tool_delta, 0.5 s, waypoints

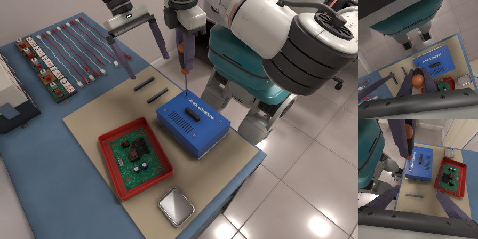R -120 441 527, 33 87 -37, -74 0 -67, 127. L -1 391 475, 0 100 1, 44 0 -90, 29. Base. Camera 614, -4 82 57, 100 5 0

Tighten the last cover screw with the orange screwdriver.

R500500500500500500500 L500500490500500458471 B500500500
